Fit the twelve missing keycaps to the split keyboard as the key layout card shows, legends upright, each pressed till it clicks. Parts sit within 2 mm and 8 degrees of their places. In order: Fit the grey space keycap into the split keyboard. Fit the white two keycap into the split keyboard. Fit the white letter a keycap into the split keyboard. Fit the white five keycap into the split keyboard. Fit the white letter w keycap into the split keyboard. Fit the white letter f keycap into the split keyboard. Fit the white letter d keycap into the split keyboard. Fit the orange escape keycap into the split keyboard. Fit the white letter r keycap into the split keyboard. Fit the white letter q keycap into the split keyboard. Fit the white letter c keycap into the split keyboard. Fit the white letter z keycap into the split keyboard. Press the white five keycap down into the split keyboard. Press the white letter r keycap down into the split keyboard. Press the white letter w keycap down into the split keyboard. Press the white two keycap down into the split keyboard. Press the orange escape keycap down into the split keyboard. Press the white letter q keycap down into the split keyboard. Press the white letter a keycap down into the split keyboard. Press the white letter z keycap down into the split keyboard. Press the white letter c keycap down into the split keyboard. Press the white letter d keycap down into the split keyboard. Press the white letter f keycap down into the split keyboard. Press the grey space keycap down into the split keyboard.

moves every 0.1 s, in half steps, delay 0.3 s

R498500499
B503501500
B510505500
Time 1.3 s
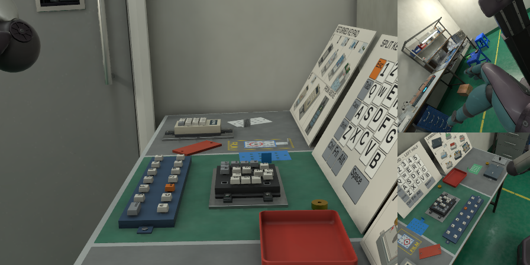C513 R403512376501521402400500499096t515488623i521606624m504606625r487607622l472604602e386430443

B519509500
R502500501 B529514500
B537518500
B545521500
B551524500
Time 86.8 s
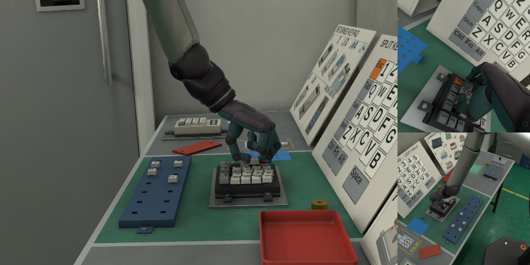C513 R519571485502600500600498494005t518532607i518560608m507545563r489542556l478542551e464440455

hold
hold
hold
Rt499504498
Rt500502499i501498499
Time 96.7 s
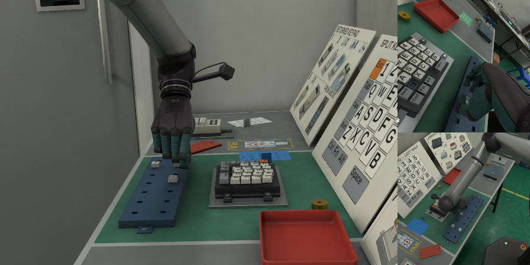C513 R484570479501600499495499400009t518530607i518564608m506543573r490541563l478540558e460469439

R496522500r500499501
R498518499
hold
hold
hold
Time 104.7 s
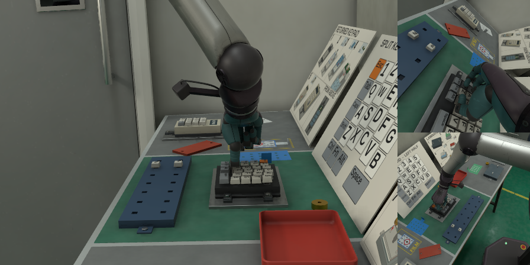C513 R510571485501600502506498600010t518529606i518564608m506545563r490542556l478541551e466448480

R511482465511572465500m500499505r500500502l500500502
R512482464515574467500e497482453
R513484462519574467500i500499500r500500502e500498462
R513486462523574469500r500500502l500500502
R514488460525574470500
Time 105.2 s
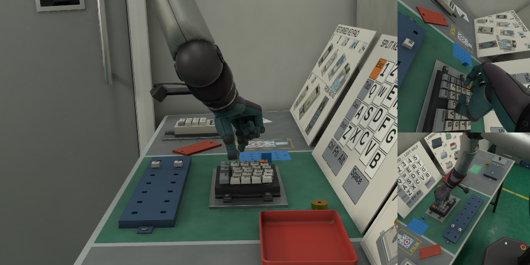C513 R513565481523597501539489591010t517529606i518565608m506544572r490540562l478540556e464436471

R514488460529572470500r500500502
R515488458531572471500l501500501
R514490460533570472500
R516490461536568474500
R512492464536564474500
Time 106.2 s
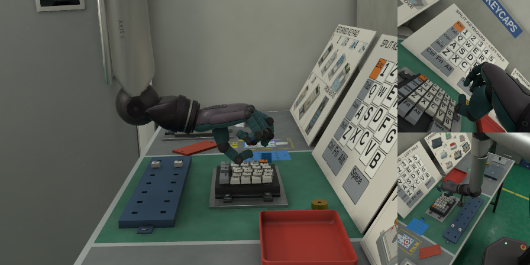C513 R521560467558581497581442508009t517529606i518564608m506544574r490540566l479539560e465447456

hold
hold
Rt501500501i500501500
Rt517509503i499513506m500498508r499500502
Rt538526498i497536510m498515537r499503524l500498507
Rt545543486i502561499m497562550r495536552l495512533
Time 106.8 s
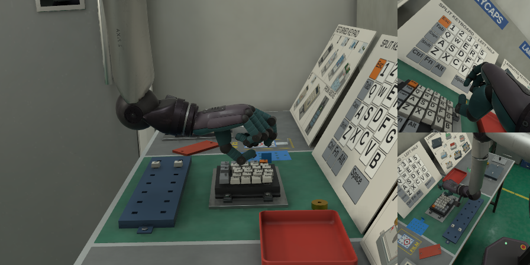C513 R522560465561579497579439495009t518529606i518564608m506544574r490540566l479539560e465449454

Rt529553473i509558486m498605519r493588539l485549542
Rt501551468i509535484m500586493r493594508l481578519
Rt490533477i507512491r498565479l485568492
Rt491515489i503505495m501511491r501515491l494527489
Rt497499502i497489510m500493505r501499500l499506494
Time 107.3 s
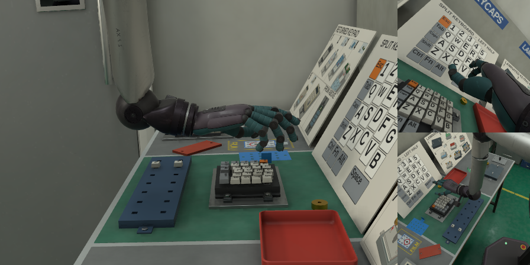C513 R522560465561579497579439495035t569580590i522632607m503627622r484602621l469568603e465449454

Rt496482512i491456525m499450518r501470515l502490507
Rt487467514i491426524m500408497r504424504l509454510
Rt474457506i497423509m502415463r506411467l516427486
Rt470461495i501453498m503452451r505441449l514440464
Rt479474494i502479496m502487469r502481460l513474463
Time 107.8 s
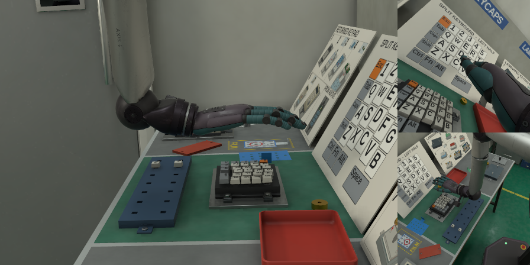C513 R522560465561579497579439495005t556592584i518610622m503613624r484618615l461609596e465449454

Rt488486498i500495498
Rt492495497m500499497r500499495l501499494
R498508499t497499498l500500495
R498532499t499500497i500501501
R497554501t499501498
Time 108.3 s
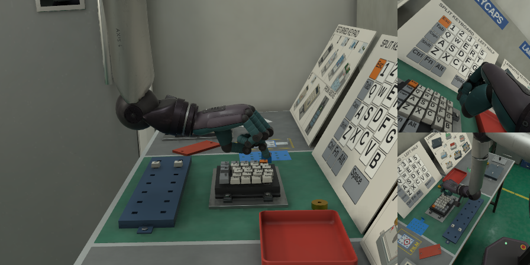C513 R522560465561579497579439495000t524544584i517548625m506544575r490540568l478538564e465449454

R499554502i500501500
R497544501
R498534499i500499500
R498528499
R498524499500500500500
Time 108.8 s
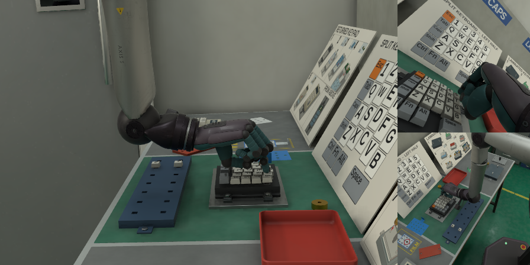C513 R522567465561579497579439495000t521544581i517548624m506543575r490540566l478538560e465456455

R498516499i500498499
R499494497
R495478504
R484478521500500504500i500499500
R472488535
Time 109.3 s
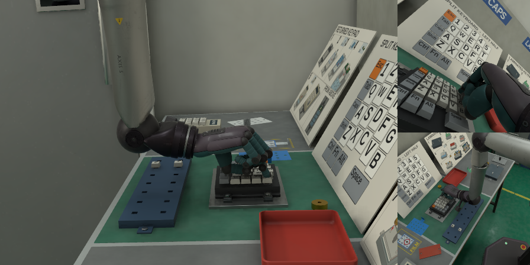C513 R521569465563578497578437495000t521544581i517549625m506543575r490540566l478538560e465460455

R474502532i500501500
R484516518i500501500
R495526506
R497528501
R496526498i500501500
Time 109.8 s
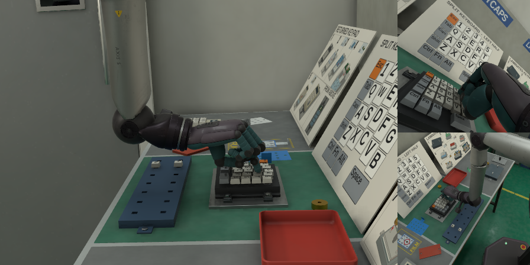C513 R519567469561579497579439495000t521544580i517547624m506543575r490540566l478538560e466457457

R498516499
R498494499i500501500
R502478510
R503480542
R503488567
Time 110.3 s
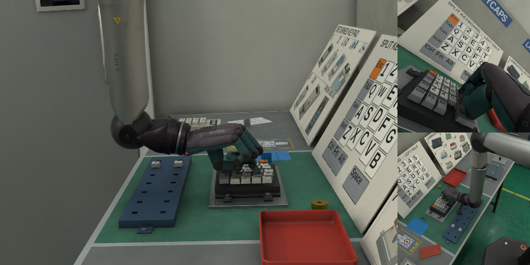C513 R518569470562579497578438495000t521544580i517548624m506543575r490540566l478538560e466460457

R500504561i500501500
R498516535
R499526511i500501500
R499526502e498532499
R498526499
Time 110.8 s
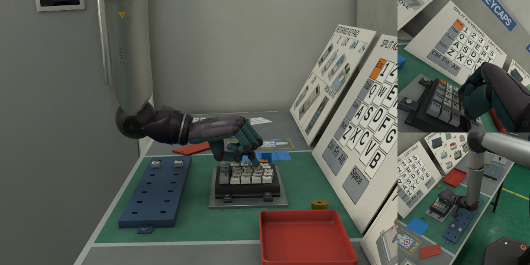C513 R518567478561579497579439495000t521544580i518546624m506543575r490540566l478538560e466457462

R498518499
R498496499i499501500
R504480500
R522480498500500500500
R533488497
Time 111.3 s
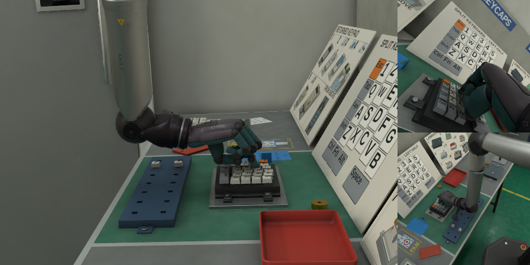C513 R518569479562578497578438495000t521544580i518547624m506543575r490540566l478538560e466460462

R527504496i500501500
R514516498
R503526499
R500526500i500501500
R498526499500500500500
